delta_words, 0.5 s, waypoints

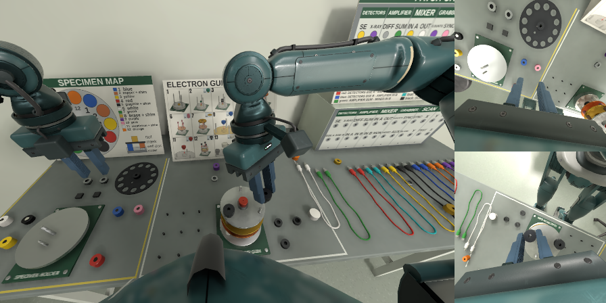R 74 271 180, 24 94 -25, -73 1 -68, 24. L -299 274 237, 0 100 0, 97 0 24, 29. Base. Camera 464, 0 68 74, 100 0 0

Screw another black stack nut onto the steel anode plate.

R left 6 down 20 near 6 ccw 9 close 24 L right 0 B500500500
